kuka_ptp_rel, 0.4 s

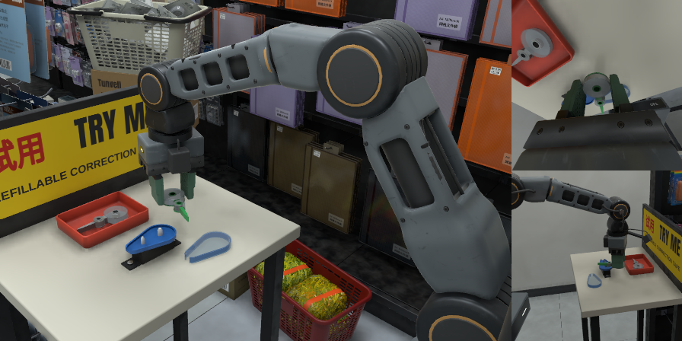R joints -18 27 84 0 68 25, 540 153 72, 1 0 -100, -12 -99 0, 41. Torso joints 373. Base. Camera -157 485 497, 73 -52 -45, -57 -82 4

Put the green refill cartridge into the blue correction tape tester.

PTP_REL {A1 -1.75, A2 -1.44, A3 2.19, A4 -0.16, A5 -0.68, A6 18.62}
GRIP(29.7)
